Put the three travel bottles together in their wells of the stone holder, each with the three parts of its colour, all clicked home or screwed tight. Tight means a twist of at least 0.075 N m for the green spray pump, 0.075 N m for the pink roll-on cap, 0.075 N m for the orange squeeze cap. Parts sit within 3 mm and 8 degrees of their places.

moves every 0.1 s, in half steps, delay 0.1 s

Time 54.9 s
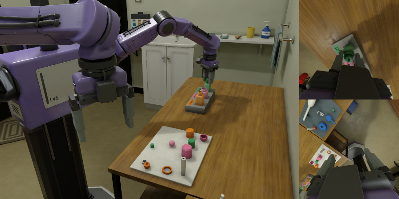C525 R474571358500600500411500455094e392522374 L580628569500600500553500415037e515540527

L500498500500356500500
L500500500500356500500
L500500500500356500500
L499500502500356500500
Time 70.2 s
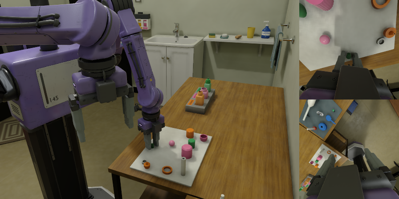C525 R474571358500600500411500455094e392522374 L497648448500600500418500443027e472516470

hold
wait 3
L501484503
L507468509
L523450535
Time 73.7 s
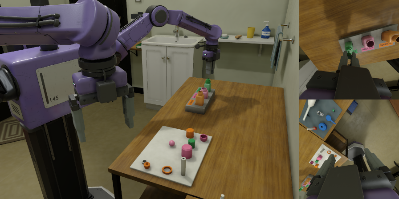C525 R474571358500600500411500455094e392522374 L581615568500600500422500438014e507532538

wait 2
L495508504
L492518509
L492526509
L494528506
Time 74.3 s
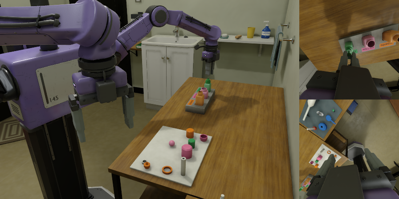C525 R474571358500600500411500455094e392522374 L580617569500600500422500437014e507532539

L498528503
L499528502
L498526499
L498526499
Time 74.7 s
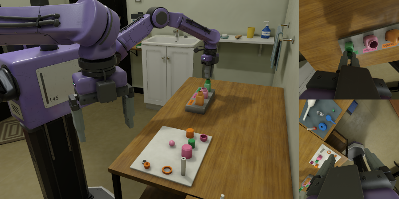C525 R474571358500600500411500455094e392522374 L580621570500600500422500437014e508534540

L500524500
L500530500
L500532500
hold
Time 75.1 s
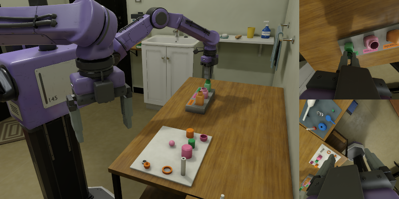C525 R473571358500600500411500455094e392522374 L580622569501600501422501438014e509535540

hold
L501530503
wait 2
L499520502
L499510502
L501500503
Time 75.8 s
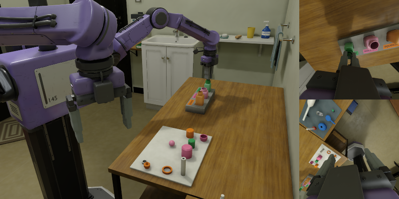C525 R473571358500600500411500455094e392522374 L579622569501600501422501438014e509535540

L502490501
hold
L500490500
L498492499
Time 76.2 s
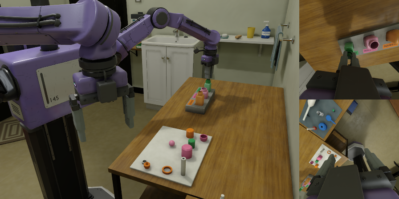C525 R474571359500600500411500455094e392522374 L580622570500600500422500437014e508534540

hold
hold
hold
L500506500
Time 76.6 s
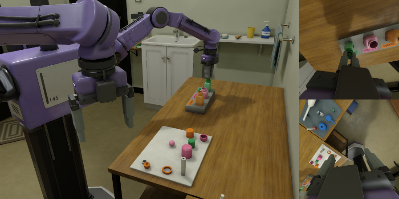C525 R474571359500600500411500455094e392522374 L580621569500600500422500438014e508534540

L500508500
L500508500
hold
hold
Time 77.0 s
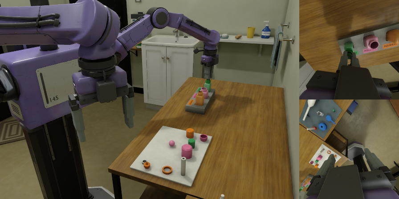C525 R474571358500600500411500455094e392522374 L580622570500600500422500437014e508535540

hold
L498500499500500500511
hold
hold
L500500500
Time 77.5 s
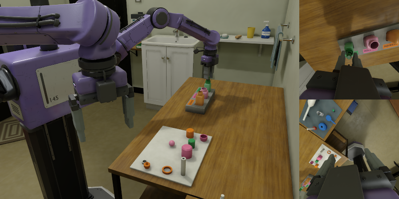C525 R474571358500600500411500455094e392522374 L580622569500600500422500437025e508535540

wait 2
L500484500
L500468500
L499454497
L496456491500498500515
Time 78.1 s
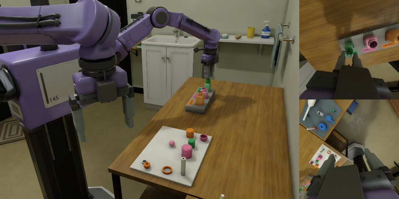C525 R474571359500600500411500455094e392522374 L580619569500600500422500438025e508534540

L488468469500492500500
L479486441500484500500
L466500405500472500500
L456508376500464500500
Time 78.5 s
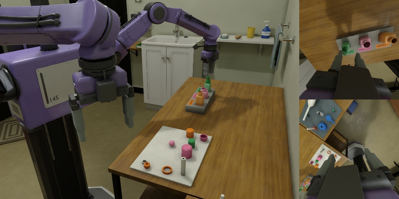C525 R474571359500600500411500455094e392522374 L578615564500600500425500433040e506529537

L449512355500458500500e473442400
L444516348500454500500
L443518345499454502500
L443520345499454502500
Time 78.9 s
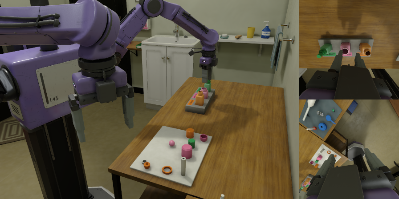C525 R474571358500600500411500455094e392522374 L570617540501600501443501418040e501519522

L443520345499454502500
L443520345499454502500
L445520343499454502500
L445522343499454502500
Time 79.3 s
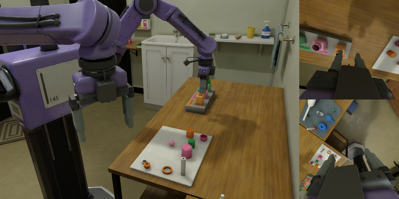C525 R474571359500600500411500455094e392522374 L561620515500600501467501406040e496514505

L445524343497454501500e457504397
L445524343498454499500e454510398
L445524343498454499500
L445526343499454502500
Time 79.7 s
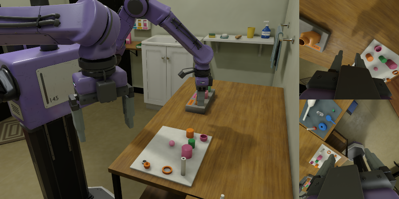C525 R474571358500600500411500455094e392522374 L552624490500600501493501400040e489514488

L445528343499454502500
L445532346499454502500e463524434
L450534354497458501500e477520456
L453536367497462501500e492518474
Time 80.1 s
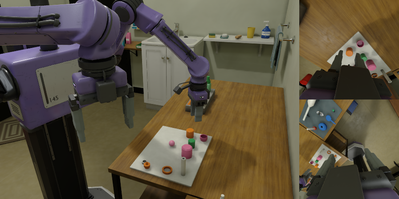C525 R474571358500600500411500455094e392522374 L543628464500600501519501402040e481518473

L466532398497472501500e501516482
L477528430498480499500e506514490
L488518462
hold
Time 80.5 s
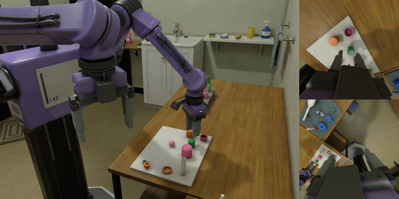C525 R474571358500600500411500455094e392522374 L537634448500600501535501406040e480521469

hold
hold
hold
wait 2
L501516498
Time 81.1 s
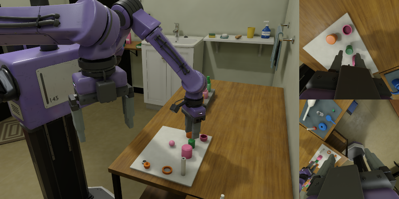C525 R474571358500600500411500455094e392522374 L537634447500600500536500407040e480521469

L501532498
L501548498
L501554498
L500548500
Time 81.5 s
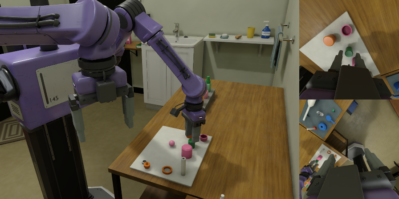C525 R474571358500600500411500455094e392522374 L537640447500600500536500407040e482524468

L498536499
L499520502
hold
L500502500
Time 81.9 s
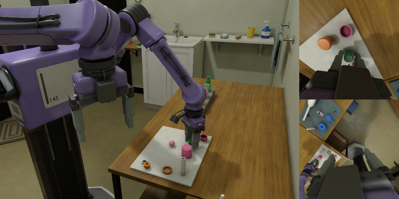C525 R474571358500600500411500455094e392522374 L537645447500600500536500407040e485527466

hold
L500500500500500500460
hold
hold
hold
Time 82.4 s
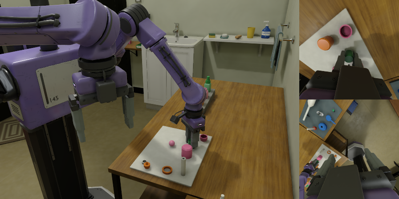C525 R474571358500600500411500455094e392522374 L537646447500600500535500407026e485527466

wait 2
L500484500
L503464507
L511436532
L520418563
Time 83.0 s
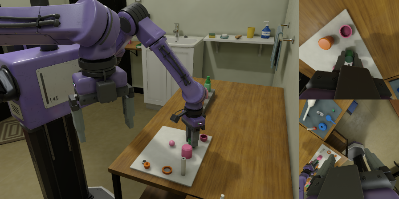C525 R474571358500600500411500455094e392522374 L537644447500600500535500406026e484526467

L535414598
L545422623
L550436639
L553446646
